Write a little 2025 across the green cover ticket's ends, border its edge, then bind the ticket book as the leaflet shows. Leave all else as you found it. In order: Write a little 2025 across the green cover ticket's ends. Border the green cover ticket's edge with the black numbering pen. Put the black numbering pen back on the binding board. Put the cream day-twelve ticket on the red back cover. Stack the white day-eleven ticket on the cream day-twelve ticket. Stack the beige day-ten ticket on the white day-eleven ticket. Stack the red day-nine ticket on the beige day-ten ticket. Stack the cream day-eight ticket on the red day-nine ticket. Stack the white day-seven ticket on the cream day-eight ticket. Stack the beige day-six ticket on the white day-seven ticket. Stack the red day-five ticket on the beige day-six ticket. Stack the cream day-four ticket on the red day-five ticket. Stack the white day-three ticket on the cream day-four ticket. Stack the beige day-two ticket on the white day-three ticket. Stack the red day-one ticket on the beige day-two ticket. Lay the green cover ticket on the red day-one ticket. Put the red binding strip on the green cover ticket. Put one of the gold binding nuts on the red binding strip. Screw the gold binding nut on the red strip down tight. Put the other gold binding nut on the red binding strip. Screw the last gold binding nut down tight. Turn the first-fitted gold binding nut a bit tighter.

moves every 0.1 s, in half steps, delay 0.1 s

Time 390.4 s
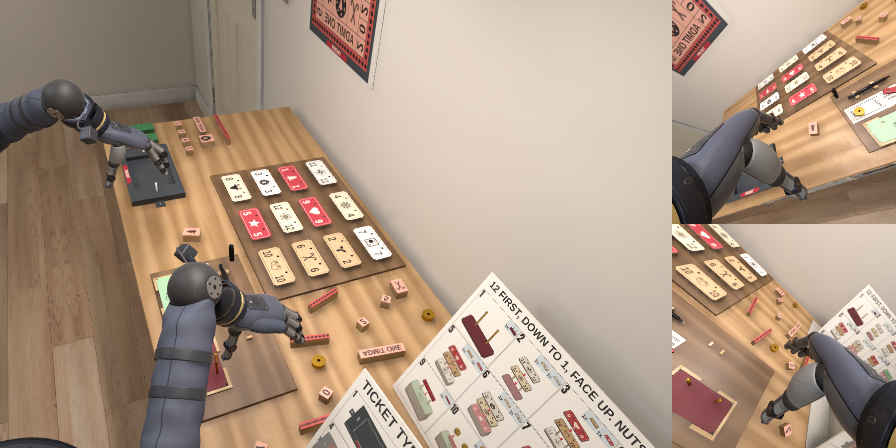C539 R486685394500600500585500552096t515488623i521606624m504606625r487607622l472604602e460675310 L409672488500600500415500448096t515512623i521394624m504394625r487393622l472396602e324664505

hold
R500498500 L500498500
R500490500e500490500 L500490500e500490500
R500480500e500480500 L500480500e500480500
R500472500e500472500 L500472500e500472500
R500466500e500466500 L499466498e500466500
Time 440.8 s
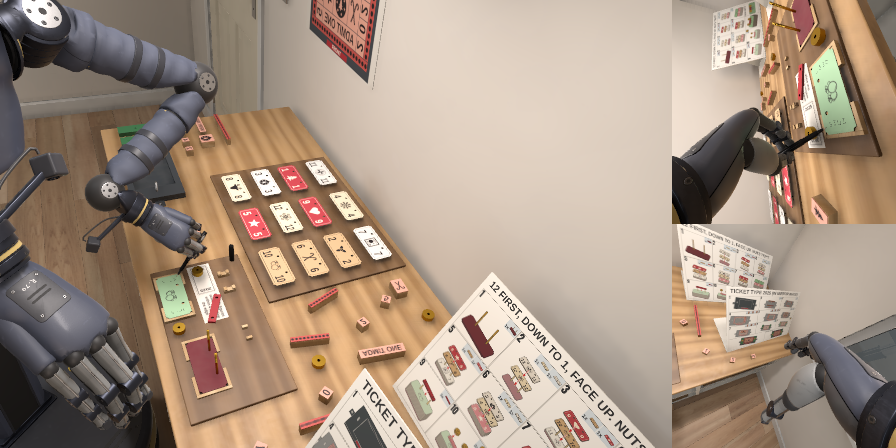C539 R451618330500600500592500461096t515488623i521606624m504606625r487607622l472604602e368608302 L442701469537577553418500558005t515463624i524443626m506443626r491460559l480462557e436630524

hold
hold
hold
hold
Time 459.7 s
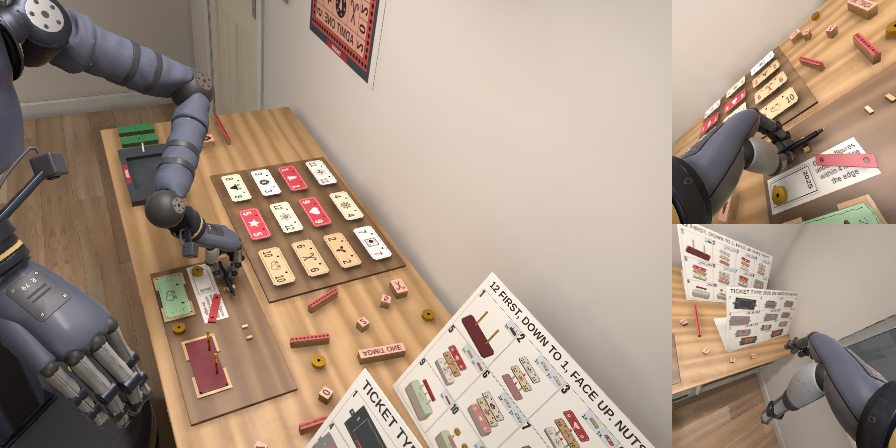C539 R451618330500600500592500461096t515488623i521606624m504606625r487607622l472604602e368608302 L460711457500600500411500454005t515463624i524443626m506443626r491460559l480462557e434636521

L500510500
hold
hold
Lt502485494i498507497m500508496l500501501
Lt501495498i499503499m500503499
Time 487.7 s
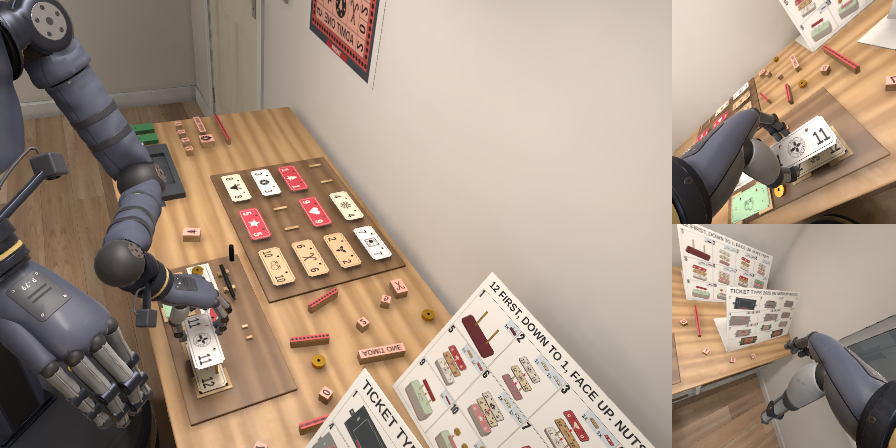C539 R451618330500600500592500461096t515488623i521606624m504606625r487607622l472604602e368608302 L458697407502600501409503458047t515486625i524424625m506423625r490458556l478458551e417664473

hold
hold
hold
hold
L501508502500498500500
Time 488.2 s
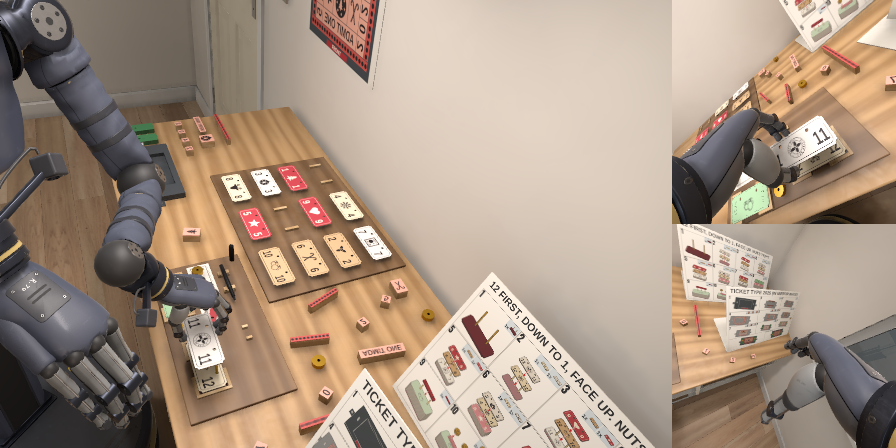C539 R451618330500600500592500461096t515488623i521606624m504606625r487607622l472604602e368608302 L458697407502600501409503458047t515486625i524424625m506423625r490458556l478458551e417664473

L503516501
L502516499498498501500
L500512500
L500506500500500500500
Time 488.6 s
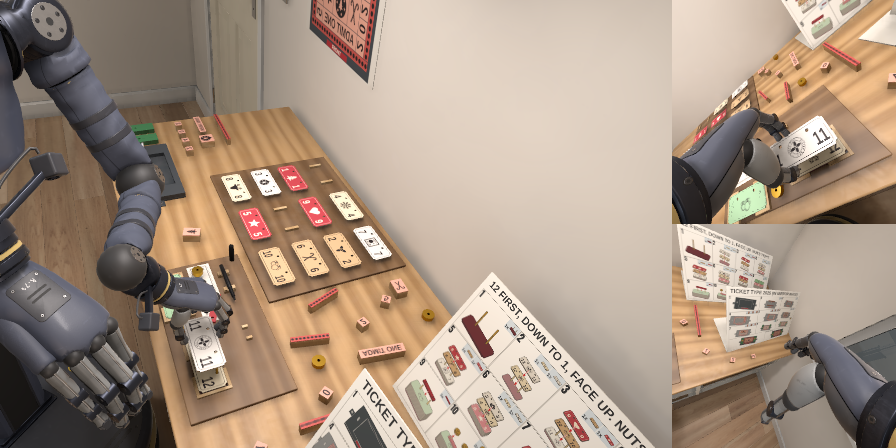C539 R451618330500600500592500461096t515488623i521606624m504606625r487607622l472604602e368608302 L458699407502600500410502457047t515486625i524424625m506423625r490458556l478458551e416665473

hold
hold
hold
hold
L500510500
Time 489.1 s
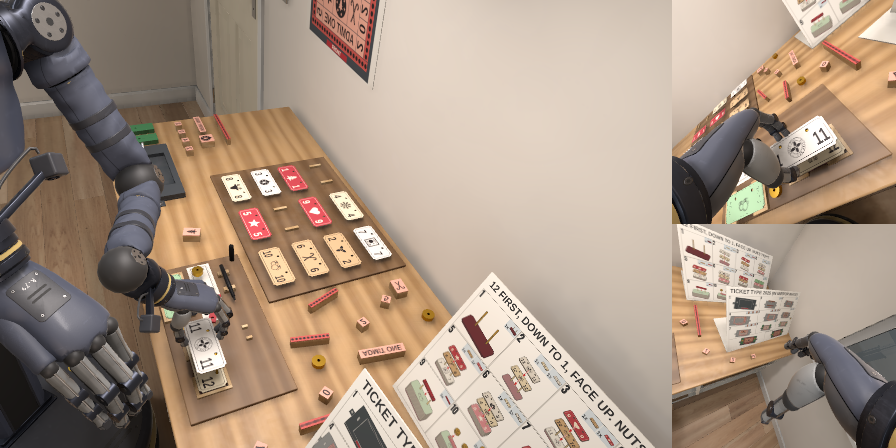C539 R451618330500600500592500461096t515488623i521606624m504606625r487607622l472604602e368608302 L458700407502600501410502457047t515486625i524424625m506423625r490458556l478458551e416665473

L500520500
L498524501
L499522503
L499516503
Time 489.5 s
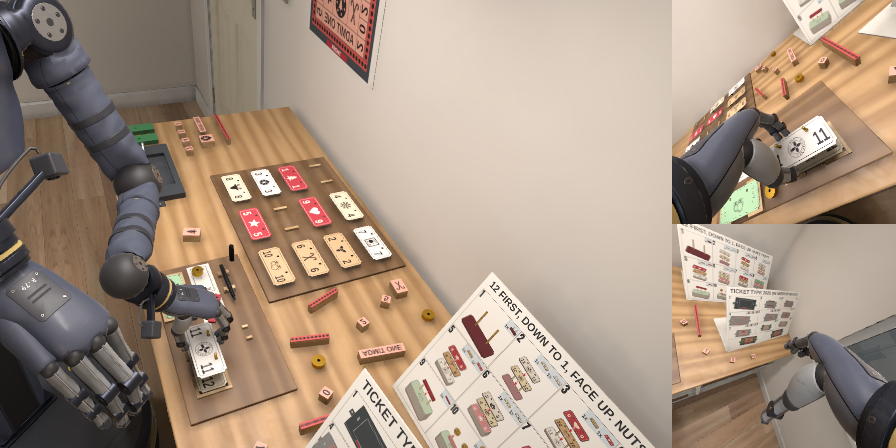C539 R451618330500600500592500461096t515488623i521606624m504606625r487607622l472604602e368608302 L458705407502600501410502457047t515486625i524424625m506423625r490458556l478458551e414666474

L501510502t502487498i499506499r500499500
L500504500
hold
L499500498
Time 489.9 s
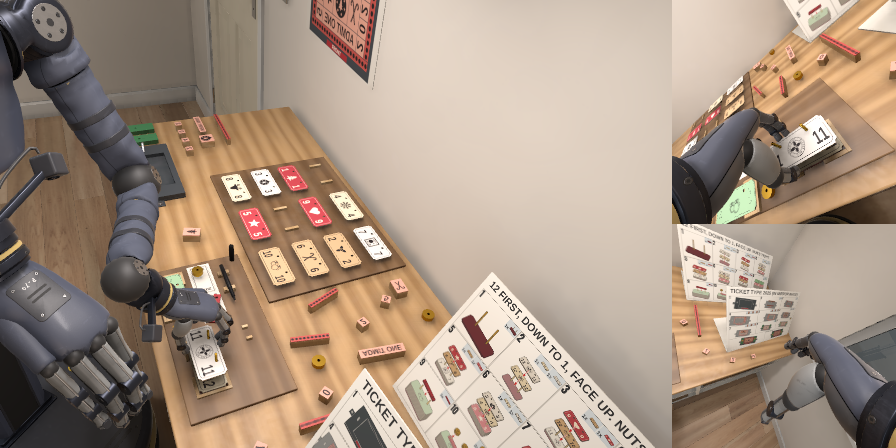C539 R451618330500600500592500461096t515488623i521606624m504606625r487607622l472604602e368608302 L458706407502600501410502457047t515486624i524423625m506423625r490457556l478458551e414666474

hold
hold
L503500501
hold
L498502501
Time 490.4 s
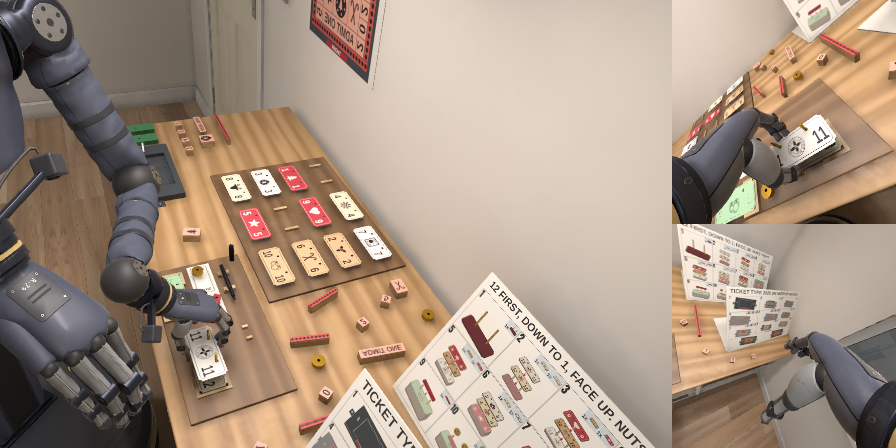C539 R451618330500600500592500461096t515488623i521606624m504606625r487607622l472604602e368608302 L459706407502600501410502457047t516486624i524423625m506423625r490457556l478458551e414666474

L498502501
hold
hold
hold
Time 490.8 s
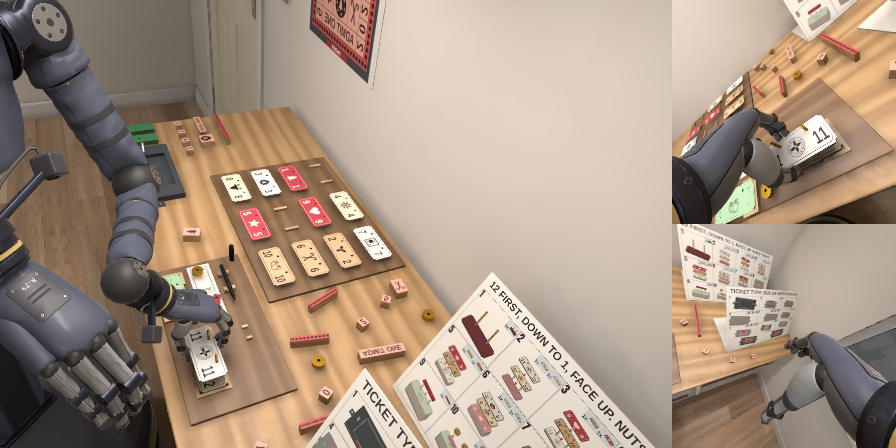C539 R451618330500600500592500461096t515488623i521606624m504606625r487607622l472604602e368608302 L458706407502600501410502457048t515486624i524423625m506423625r490457556l478458551e414666474

Lt500488499
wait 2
L500514500
L500530500
L498530501
L500522500
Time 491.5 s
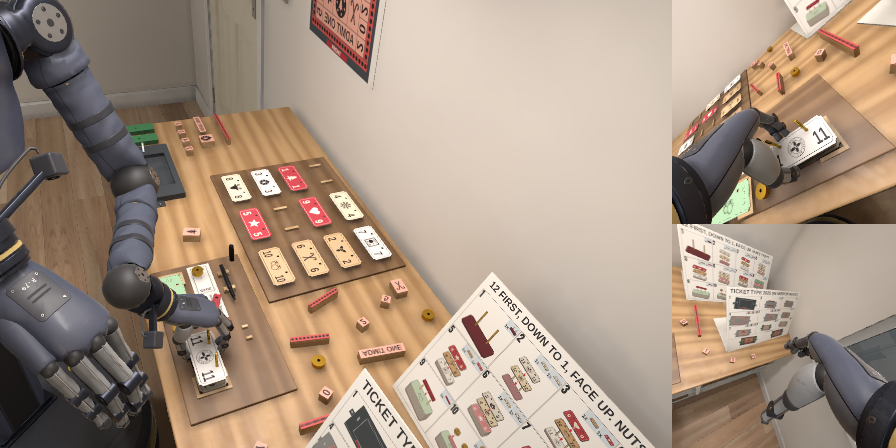C539 R451618330500600500592500461096t515488623i521606624m504606625r487607622l472604602e368608302 L458711407502600501410502457048t515486624i524424625m506423625r490457556l478458551e413666474

L500512500
hold
L500500500498500501500
Le508498504
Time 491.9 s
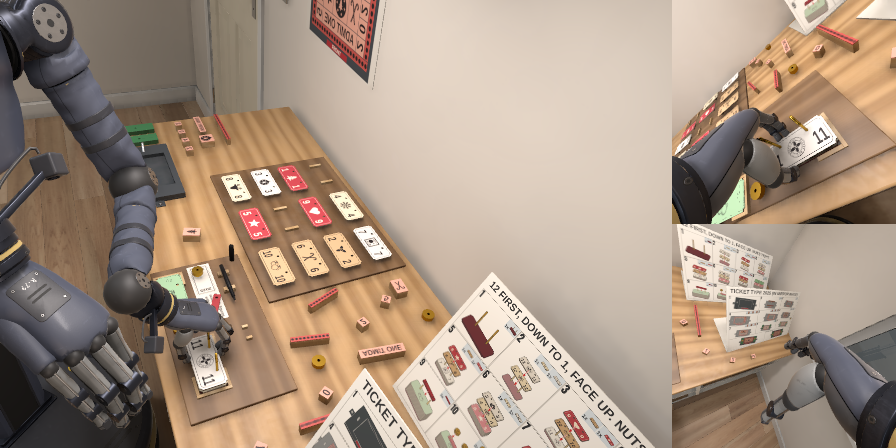C539 R451618330500600500592500461096t515488623i521606624m504606625r487607622l472604602e368608302 L458713407502600500410502457048t515486624i524424625m506423625r490457556l478458551e412667474

hold
Lt500487498
Lt500490499i499505500m500504499
Lt500497500i500502500m500501500
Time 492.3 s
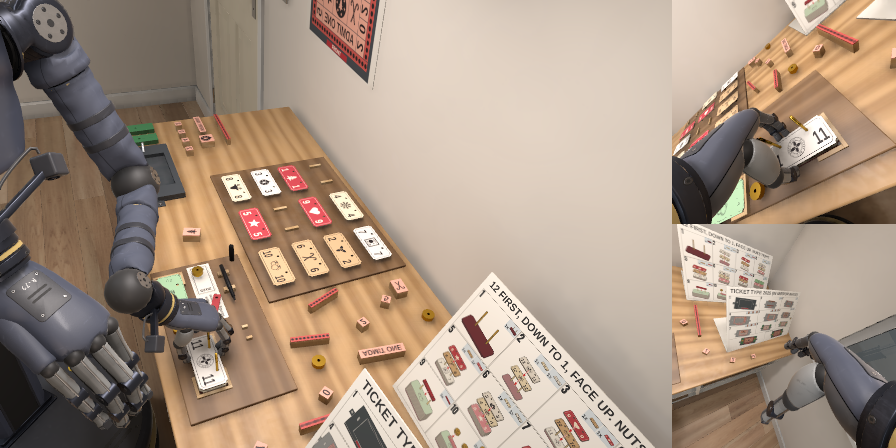C539 R451618330500600500592500461096t515488623i521606624m504606625r487607622l472604602e368608302 L458713407502600500410502457048t515486624i524423625m506423625r490457556l478458551e413666474

Lt500501500i500499500m500499500
Lt500502500i500498500m500498500
Lt500503500i500496500m500497500
Lt500504500i500496500m500496500
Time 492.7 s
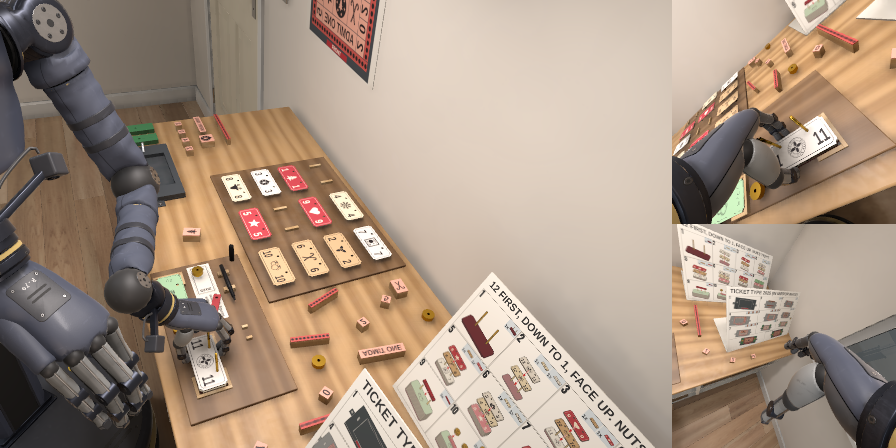C539 R451618330500600500592500461096t515488623i521606624m504606625r487607622l472604602e368608302 L458713407502600500410501457052t515488624i523421625m506421626r490457556l478458551e413666474

Li500495500m500494500r500500503l500502503
Lt500502500m500496500r500501504l500501503
Lr500502507l501502506
Ll500501503
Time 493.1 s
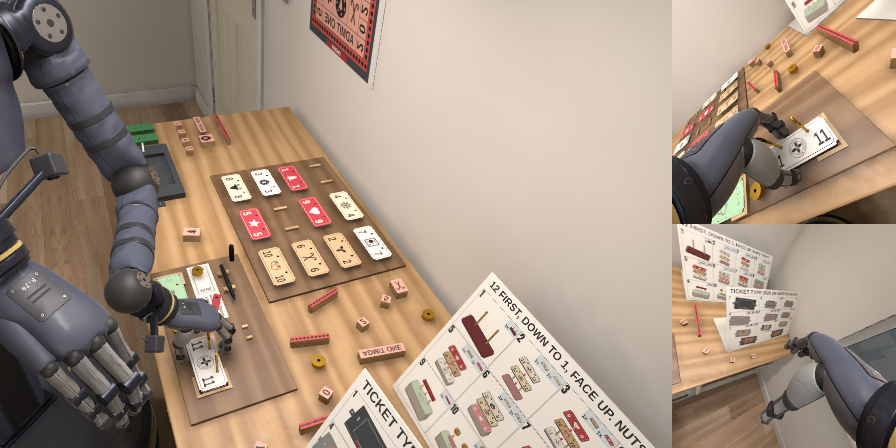C539 R451618330500600500592500461096t515488623i521606624m504606625r487607622l472604602e368608302 L458713407502600500410501457060t515491624i524416625m506416625r490458560l478459554e413666474

Lt500499500r499500503l501502504
Lr500500502l500501503
Lr500500502
Ll500500502
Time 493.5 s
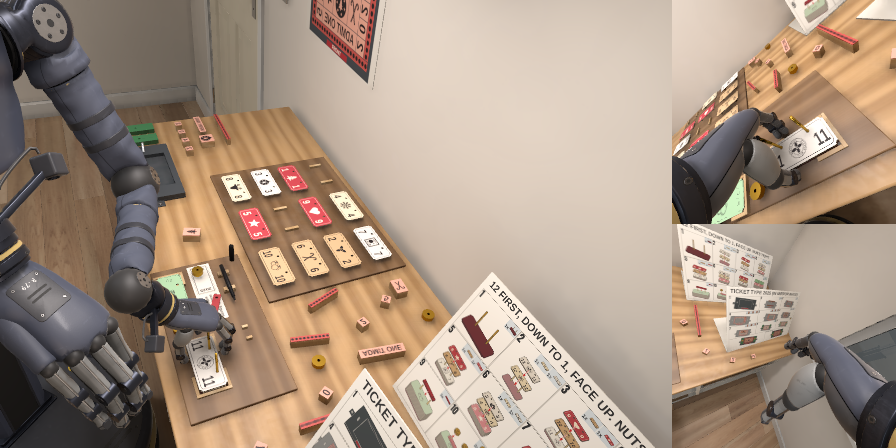C539 R451618330500600500592500461096t515488623i521606624m504606625r487607622l472604602e368608302 L458713407502600500410501457060t515491624i524416625m506416625r490459565l478461559e413666474

Lr500501501
L498496501r500501501
L500472500
L501446502
L501426502
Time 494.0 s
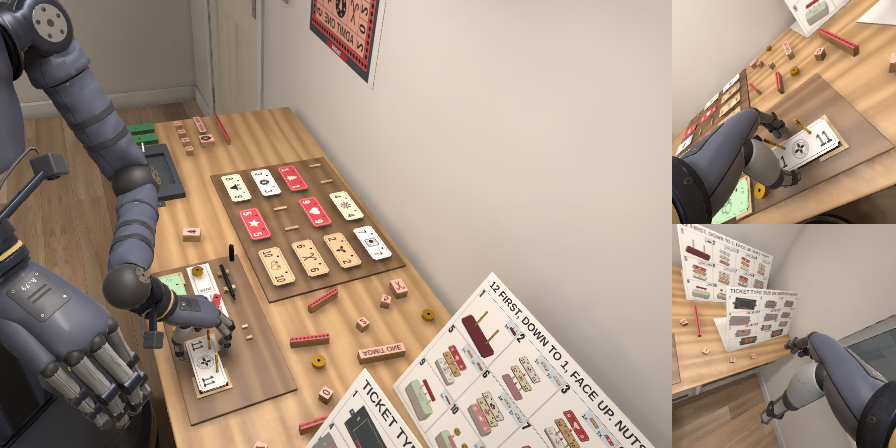C539 R451618330500600500592500461096t515488623i521606624m504606625r487607622l472604602e368608302 L458707407502600500410502457059t515491624i524416625m506416625r490460566l478461560e414666474

L501418504
L507420521e526486508
L518432545e520490525
L530460572e508496552
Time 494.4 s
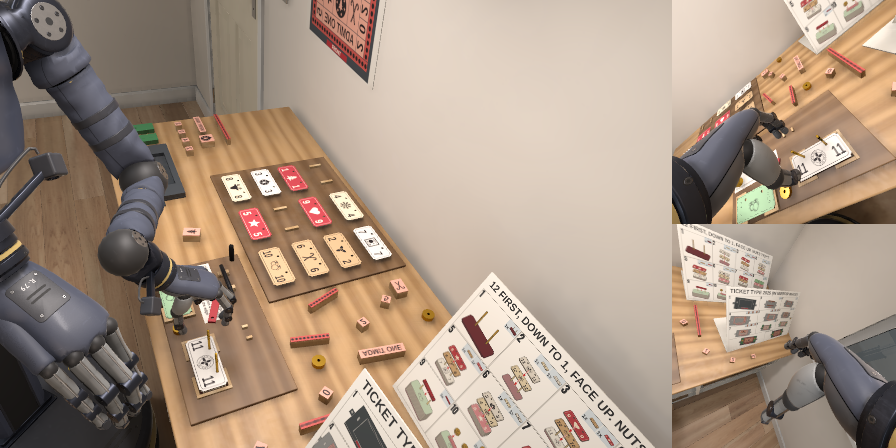C539 R451618329500600500592500461096t515488623i521606624m504606625r487607622l472604602e368608302 L460690412502600500410502457059t515491624i524416625m506416625r490460566l478461560e418664477

L537488591502500499500
L540498600
L540500600
L539500598e499480592
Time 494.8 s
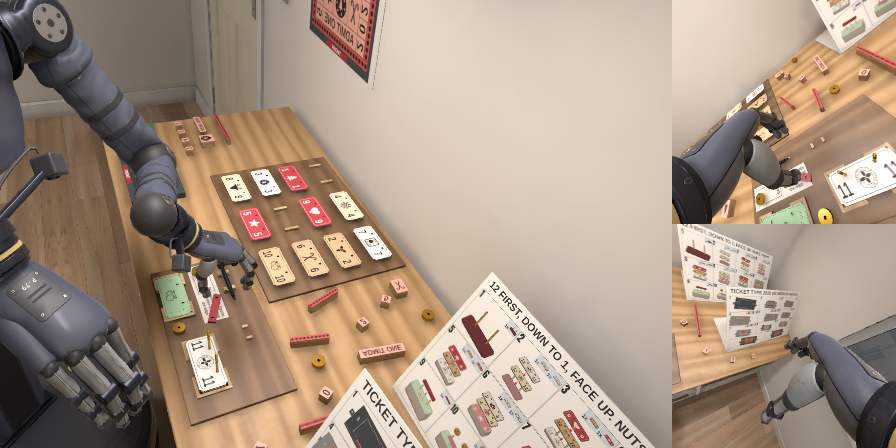C539 R451618330500600500592500461096t515488623i521606624m504606625r487607622l472604602e368608302 L469688433502600500410502457059t515491624i524416625m506416625r490460566l478461560e418662495

L539500598e497474592
L540500600e492470590
L540500600e489468587
L539502598e487464581
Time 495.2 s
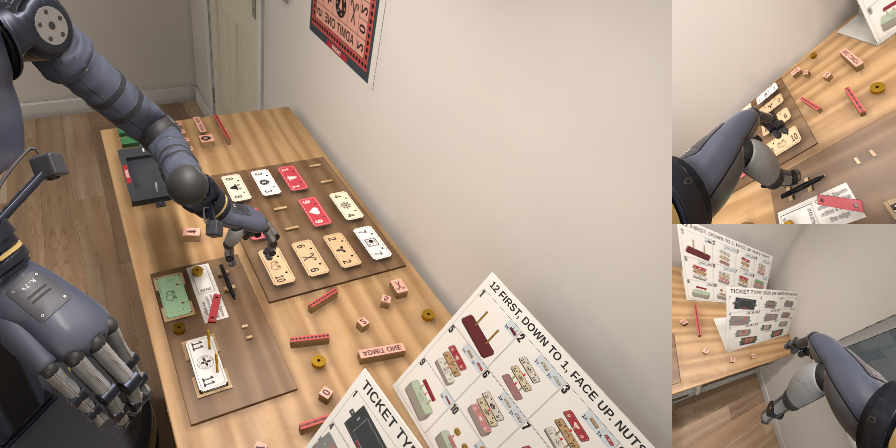C539 R451618330500600500592500461096t515488623i521606624m504606625r487607622l472604602e368608302 L477688455502600500410502457059t515491624i524416625m506416625r490460566l478461560e417656514

L536506595502502499500e485462576
L532520584e482468564
L526538567e482478545
L517554541e482494521
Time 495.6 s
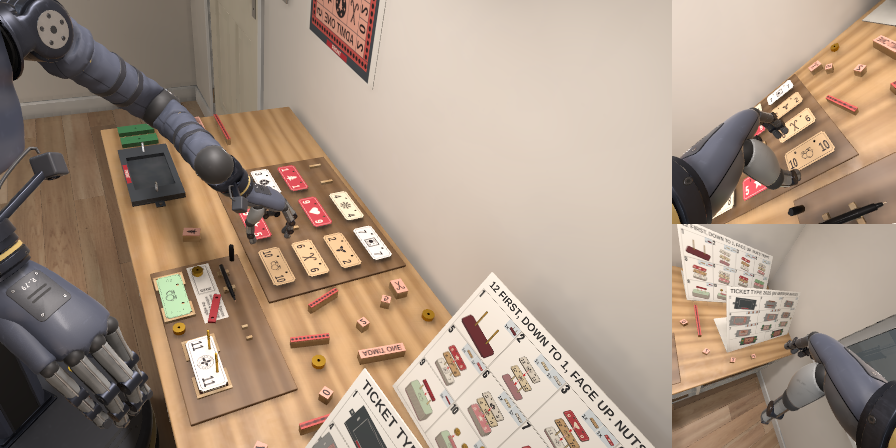C539 R451618330500600500592500461096t515488623i521606624m504606625r487607622l472604602e368608302 L484693473502600501409502458059t515491624i524416625m506416625r490460566l478461560e413649528

L508564516e484508502
L501562504
L498552501
L497530499499500498500
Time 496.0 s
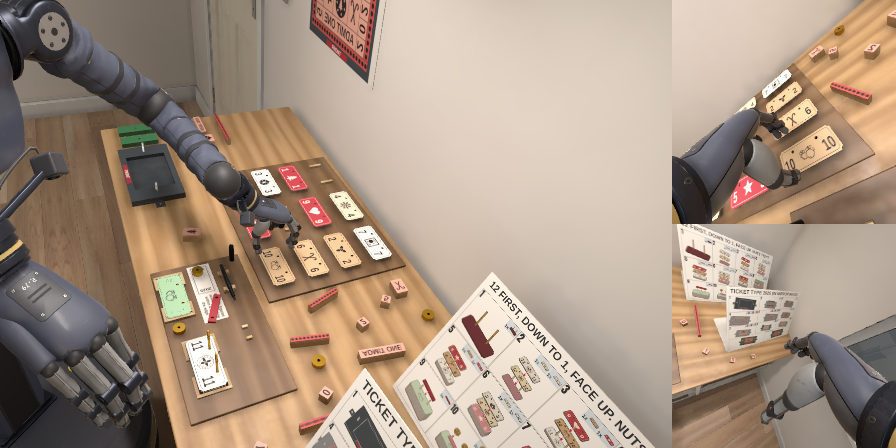C539 R451618330500600500592500461096t515488623i521606624m504606625r487607622l472604602e368608302 L485706475502600501409502458059t515491624i524416625m506416625r490460566l478461560e410651527

hold
hold
hold
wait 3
L501514502
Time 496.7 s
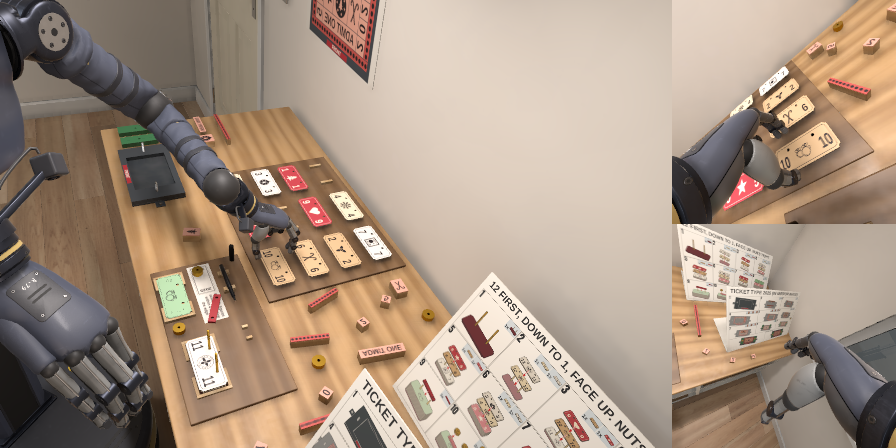C539 R451618330500600500592500461096t515488623i521606624m504606625r487607622l472604602e368608302 L485707475503600501409503458059t515491624i524416625m506416625r490460566l478461560e409652527

L501530502
L500534500
L499528498
L500518500
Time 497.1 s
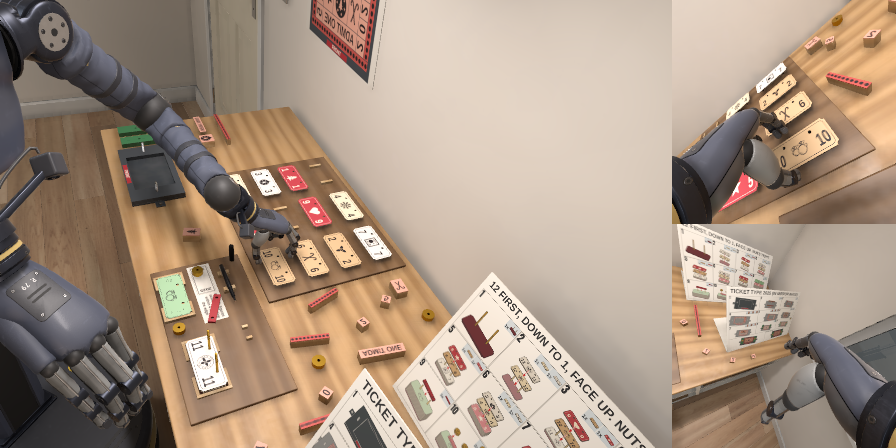C539 R451618330500600500592500461096t515488623i521606624m504606625r487607622l472604602e368608302 L485712475503600501409503458059t515491624i524416625m506416625r490460566l478461560e408654525

L500506500502500499500
hold
hold
Lt500496500i500504500m500504500
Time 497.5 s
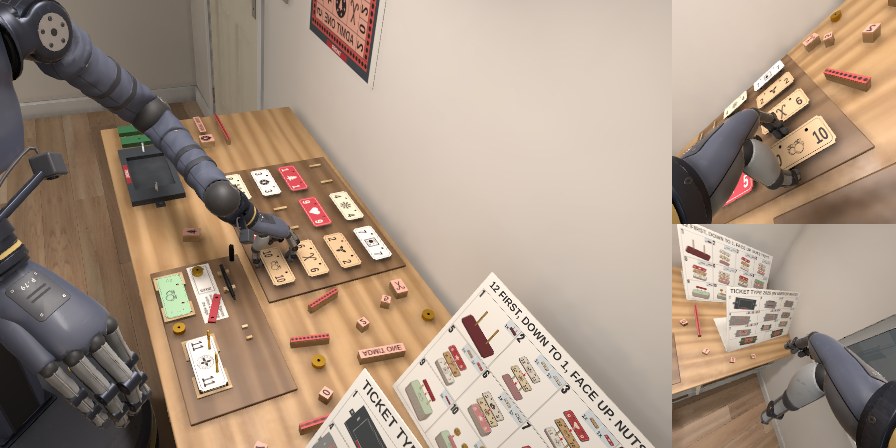C539 R451618330500600500592500461096t515488623i521606624m504606625r487607622l472604602e368608302 L485714475503600502409503458060t515491624i524416625m506416625r490460566l478461560e408654525

Lt500488500i500512500m500512500
Li500512500m500512500
Lt500489500i500507500m500506500
Lt501497499i500500499m500500499
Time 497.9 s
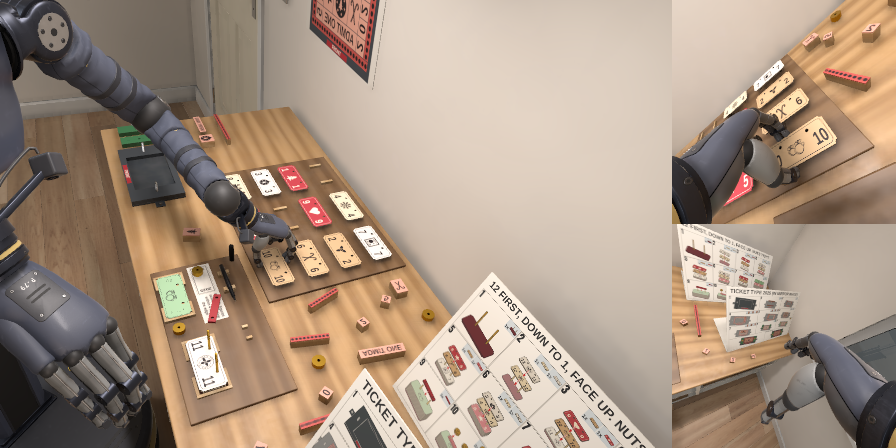C539 R451618330500600500592500461096t515488623i521606624m504606625r487607622l472604602e368608302 L485714475503600502409503458049t515487625i524424626m507423626r490460566l478461560e408654525

Lt501493499i500502499m500502498r500499498l501500498
Lt501488498i499505499m500505498r500500497
Ll501500497
Lt501487499i499506500m499506499r500500497l501500497
Lr500500497
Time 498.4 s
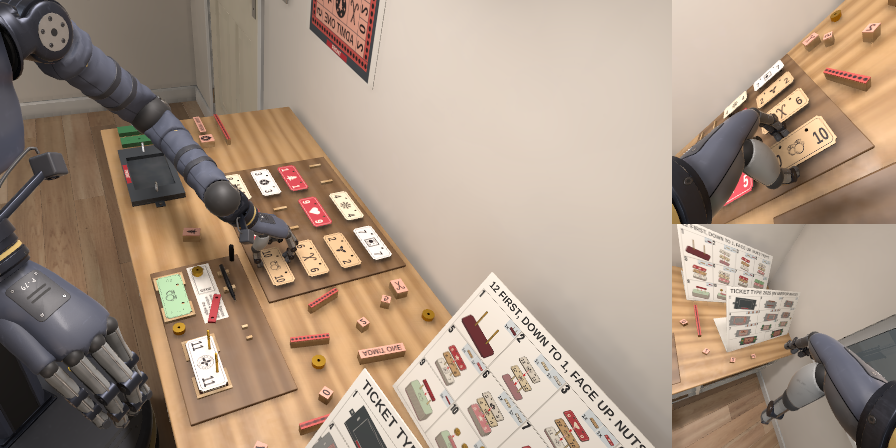C539 R451618330500600500592500461096t515488623i521606624m504606625r487607622l472604602e368608302 L485714475503600502409503458048t515486624i523424625m507424625r490460563l479461557e408654525

Lr500500497l500500498
Lm500506499r500500497l500500498
hold
L500498500r500499497l500499498
L500480500
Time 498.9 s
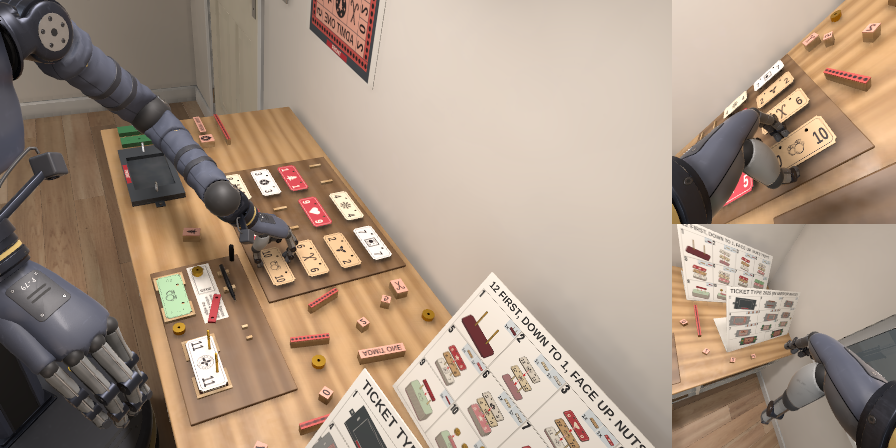C539 R451618330500600500592500461096t515488623i521606624m504606625r487607622l472604602e368608302 L485714475503600502409503458048t515486624i523424626m506424625r491460559l479461553e408654525

L500458500
L500430500t500488499i500507499r499499499l500499499e515478518
L499412496e521474518
L491410476e523486500
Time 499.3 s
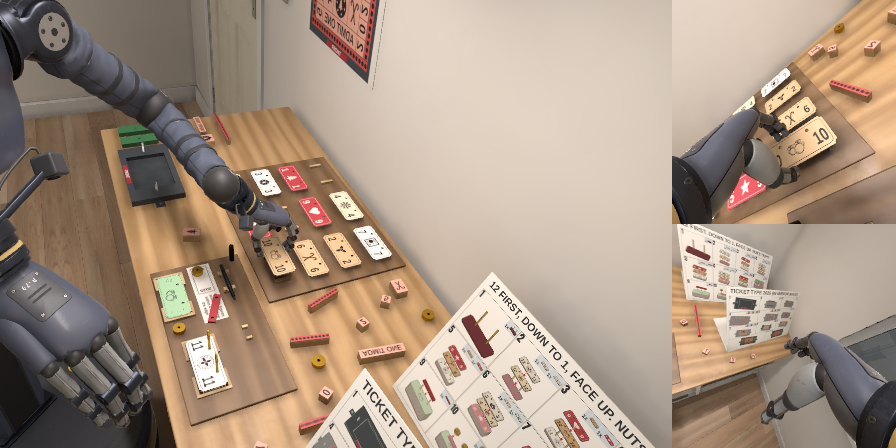C539 R451618330500600500592500461096t515488623i521606624m504606625r487607622l472604602e368608302 L485700475503600502409504458048t515486624i524424626m506424625r490459557l478459552e411650528

L481420452r500499499l500499499
L469450426
L463480409
L462494401
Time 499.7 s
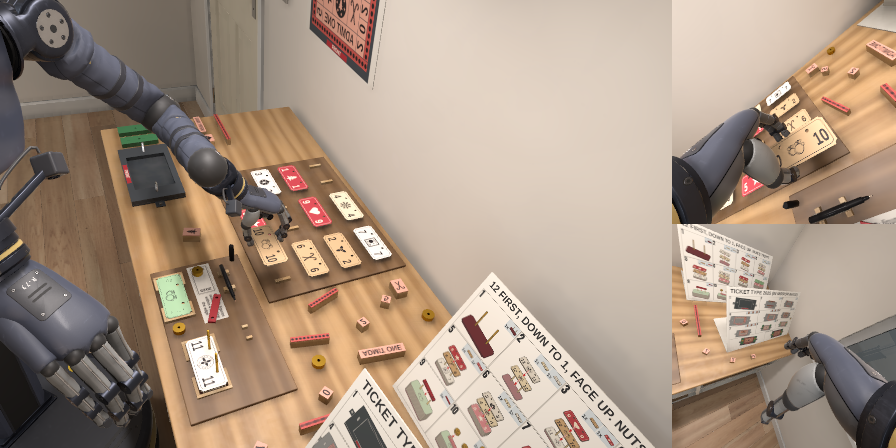C539 R451618330500600500592500461096t515488623i521606624m504606625r487607622l472604602e368608302 L479688460503600502409503458047t514487624i524424626m506424625r490458556l478458551e415654519

L462498401e515534418
L461500402e513528419
L459500402e510524416
L461500402e505522413
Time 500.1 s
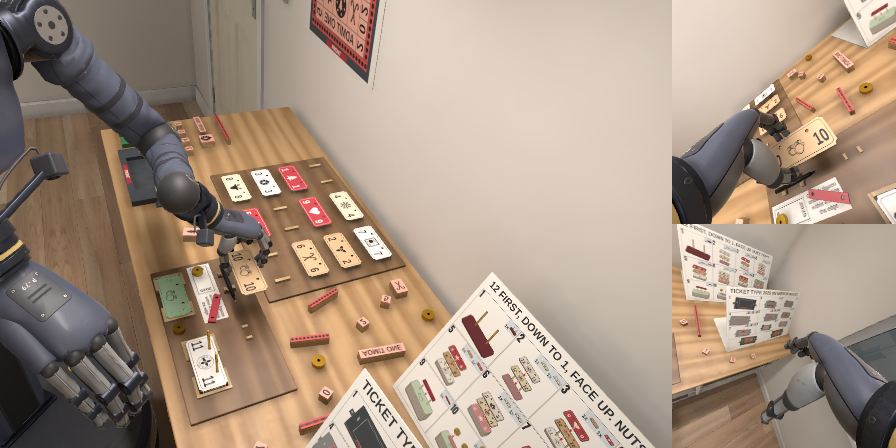C539 R451618330500600500592500461096t515488623i521606624m504606625r487607622l472604602e368608302 L471688439503600502409504458047t514487624i524424626m506424625r490458556l478458551e418661500

L461500402e502518410
L461502402e500514411
L462504405498500501500e496508412
L465512415
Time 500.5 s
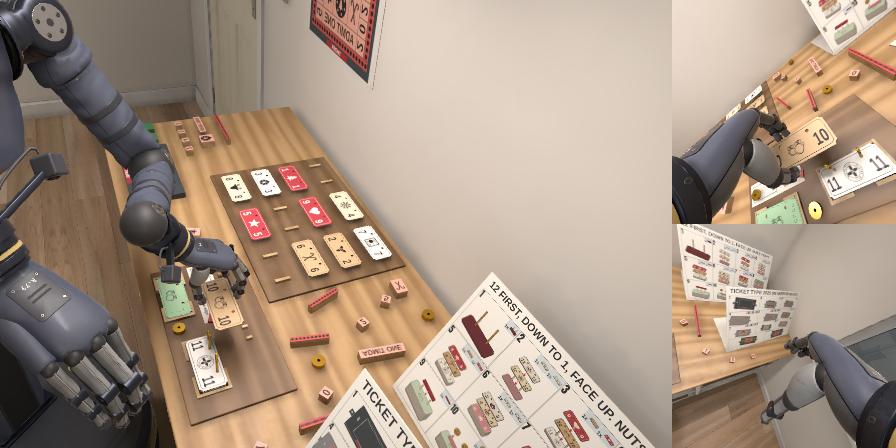C539 R451618330500600500592500461096t515488623i521606624m504606625r487607622l472604602e368608302 L462688417503600502409503458047t514487624i524424626m506424625r490458556l478458551e418664481

L470522428
L483534457
L493542486
L498530501
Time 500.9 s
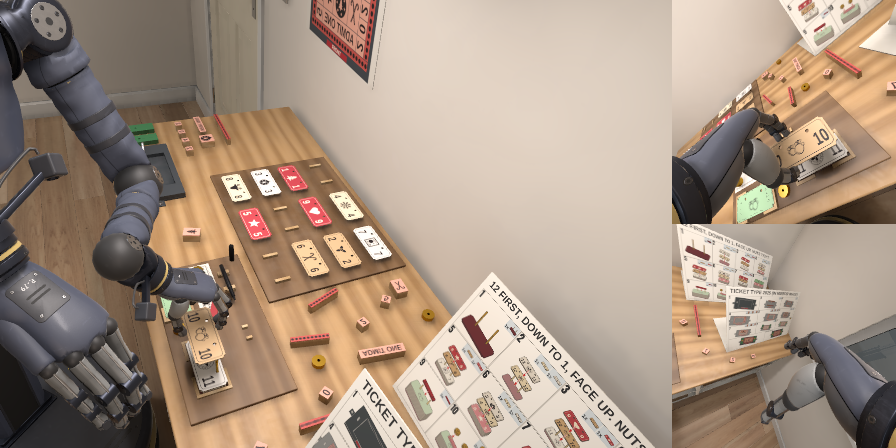C539 R451618329500600500592500461096t515488623i521606624m504606625r487607622l472604602e368608302 L458695407503600502409503458047t514487624i524424626m506424625r490458556l478458551e415665472

hold
hold
hold
hold
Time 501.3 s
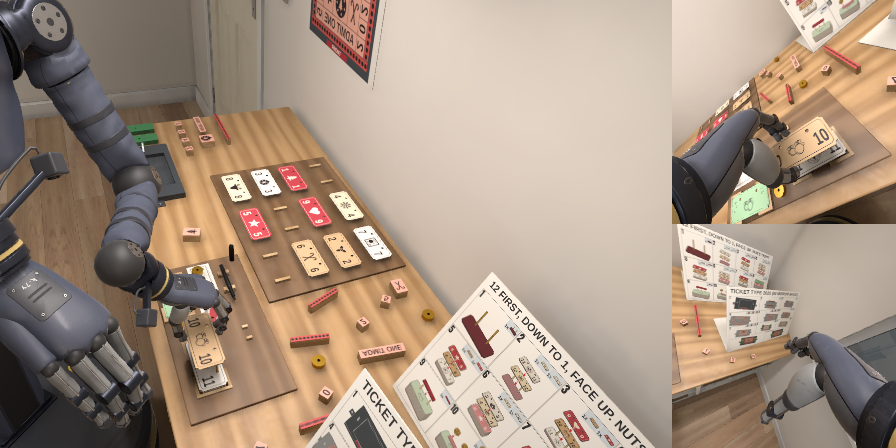C539 R451618330500600500592500461096t515488623i521606624m504606625r487607622l472604602e368608302 L458697407503600501409503458047t514487624i524424626m506424625r490458556l478458551e414665472

hold
Lt502487499i499506499r500499500
hold
hold
L502506499497500499500
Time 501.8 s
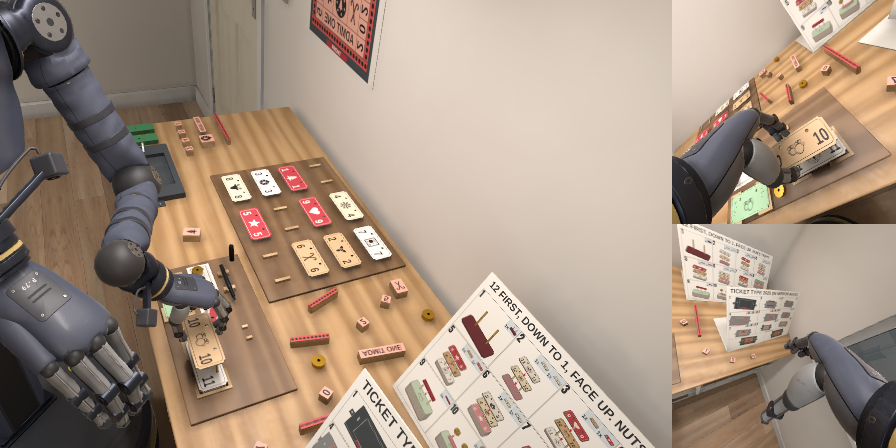C539 R451618330500600500592500461096t515488623i521606624m504606625r487607622l472604602e368608302 L458697407503600501409503458047t515486625i524424626m506424625r490457556l478458551e414665473

L503514501496500499500
L503516501
L501512502
L500506500
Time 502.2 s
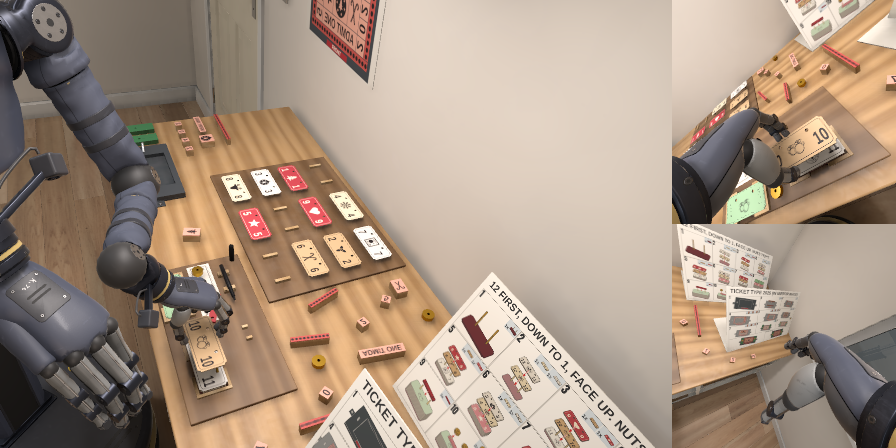C539 R451618330500600500592500461096t515488623i521606624m504606625r487607622l472604602e368608302 L459699407503600499409502458047t515486625i523424626m506424625r490457556l478458551e413666474

hold
Lt500487498
hold
hold
